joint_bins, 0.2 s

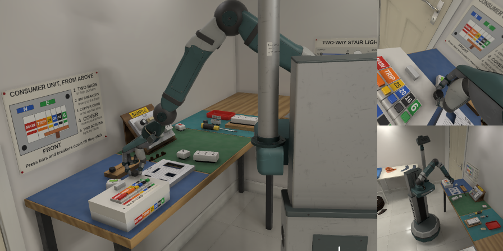R joints -85 45 103 -6 10, 88 605 80, -10 3 -99, 22 98 1, 5, tips 4 34 122, 17 63 125, 7 44 64. Torso joints 689. Base. Camera -953 241 586, 94 15 -31, 14 -99 -6

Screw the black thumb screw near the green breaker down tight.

131 127 138 110 178 0 130 128 128 128 128 128 128 129 128 128 128 128 128
